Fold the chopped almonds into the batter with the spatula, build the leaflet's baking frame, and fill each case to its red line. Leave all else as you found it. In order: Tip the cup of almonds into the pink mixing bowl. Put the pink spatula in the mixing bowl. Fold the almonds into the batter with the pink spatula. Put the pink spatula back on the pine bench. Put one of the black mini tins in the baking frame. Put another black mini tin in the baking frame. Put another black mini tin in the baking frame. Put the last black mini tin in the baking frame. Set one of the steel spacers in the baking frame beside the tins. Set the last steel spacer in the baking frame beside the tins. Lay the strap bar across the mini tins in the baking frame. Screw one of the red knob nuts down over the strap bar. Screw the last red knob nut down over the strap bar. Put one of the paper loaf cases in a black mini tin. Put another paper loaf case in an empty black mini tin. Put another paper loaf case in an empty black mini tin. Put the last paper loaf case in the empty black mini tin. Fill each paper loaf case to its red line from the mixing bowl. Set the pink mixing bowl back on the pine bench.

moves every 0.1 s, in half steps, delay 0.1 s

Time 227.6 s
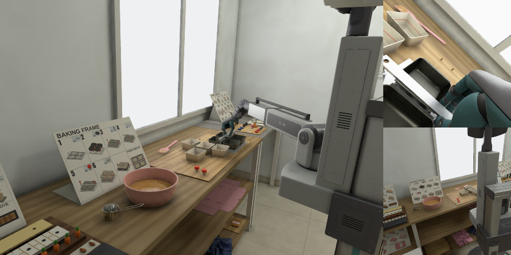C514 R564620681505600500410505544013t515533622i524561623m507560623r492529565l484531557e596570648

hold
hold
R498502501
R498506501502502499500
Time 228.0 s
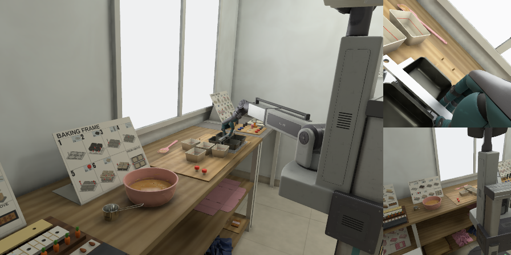C514 R564621681506600501410505542013t515533622i524561623m507560623r492529565l484531557e596570648

R500508500
R500508500
R501508502
R499510503
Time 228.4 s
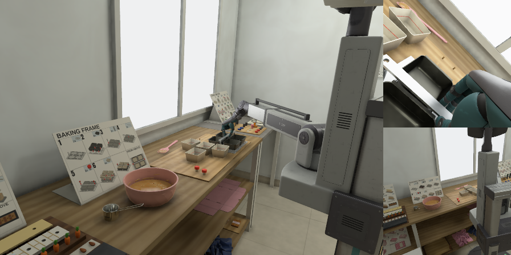C514 R565622681506600502410505543013t515533622i524561623m507560623r492529565l484531557e596571648

R498510501
R499508498
R500504500
hold
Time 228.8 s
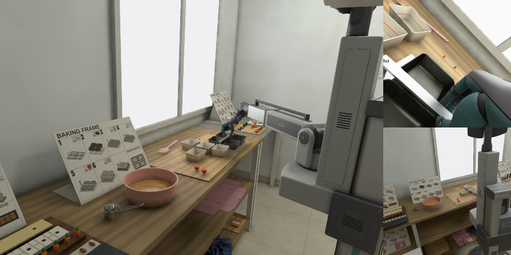C514 R565624680506600502410505543013t515533622i524561623m507560623r492529565l484531557e596573648

hold
hold
Rt500505499i500498500m500497499
Rt499500500i500499500m500501500r500500501
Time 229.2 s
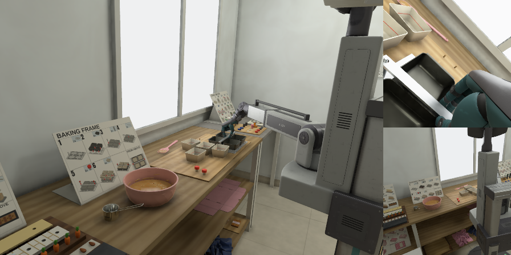C514 R565624681506600502410505543013t515533622i524561623m507560623r492529565l484531557e596573648

R498498501t500499500i500501500r500500501
R498494501r500500499
R500484500t500499500i500501500m500501500r500500499
R500474500t500497500i500504500m500505500r500500503l499500502
